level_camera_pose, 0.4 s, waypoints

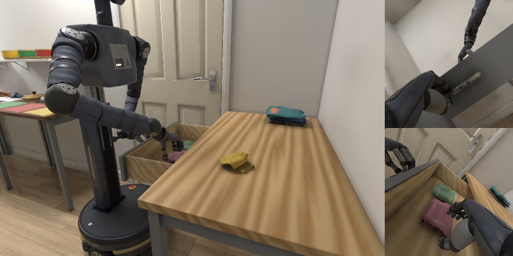R -110 433 916, 9 98 17, 46 -19 87, 60, tips 15 9 124, 21 85 126, 4 84 125, -13 85 122, -27 87 109. L -244 466 1101, 72 58 -38, -51 81 28, 0, tips 16 -42 122, 19 -56 124, 5 -55 124, -12 -55 121, -28 -58 109. Base. Camera 1172, -1 32 95, 100 2 0
R472608479509598517546481587060t500500500i500500500m500500500r500500500l500500500 L439617525572558462449581528000t500500500i500500500m500500500r500500500l500500500 B500500500

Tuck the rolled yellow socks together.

R472596478511598516556481581066t500497500i500502499m500503500r500503500l500501500 L437616526571558462449581528000t503475487i500515494m500505498r500503498l501502499
